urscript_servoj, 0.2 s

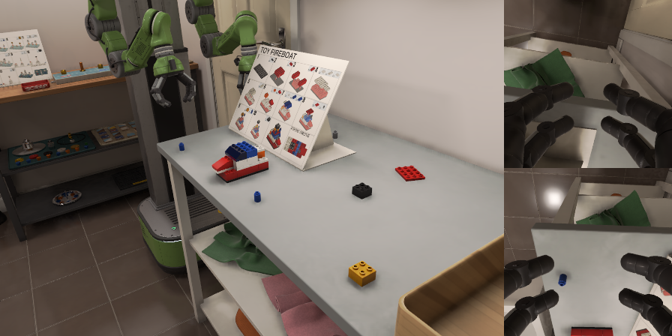R joints -14 -27 56 96 121 143 43, 443 -116 116, 26 2 -97, -7 100 0, 58, tips 18 -37 138, 18 37 137, -18 37 137, -18 -37 137. L joints 0 -36 64 88 123 143 42, 404 200 71, 9 1 -100, -15 99 0, 27, tips 18 22 147, 18 -22 146, -18 -22 146, -18 22 147. Torso joints 706. Base. Camera 1650 -514 469, -79 43 -44, 51 86 -7
servoj([-0.2507, -0.4751, 0.9788, 1.6817, 2.1149, 2.4912, 0.7488]) # right
rq_move(138) # right
set_thumb([0.018, -0.037, 0.138]) # right
set_index([0.018, 0.037, 0.137]) # right
set_middle([-0.018, 0.037, 0.137]) # right
set_ring([-0.018, -0.037, 0.137]) # right
servoj([-0.0037, -0.6359, 1.1183, 1.5300, 2.1514, 2.4926, 0.7369]) # left
rq_move(200) # left
set_thumb([0.018, 0.022, 0.147]) # left
set_index([0.018, -0.022, 0.146]) # left
set_middle([-0.018, -0.022, 0.146]) # left
set_ring([-0.018, 0.022, 0.147]) # left
set_torso([0.706])
set_base([0.000, 0.000, 0.0000])

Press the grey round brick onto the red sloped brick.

servoj([-0.2496, -0.4740, 0.9780, 1.6808, 2.1161, 2.4906, 0.7486]) # right
set_thumb([0.018, -0.036, 0.137]) # right
set_index([0.018, 0.037, 0.138]) # right
set_ring([-0.018, -0.036, 0.137]) # right
servoj([-0.0044, -0.6345, 1.1180, 1.5286, 2.1511, 2.4926, 0.7374]) # left
rq_move(199) # left
set_index([0.018, -0.022, 0.147]) # left
set_middle([-0.018, -0.022, 0.147]) # left
set_base([0.000, 0.000, -0.0001])
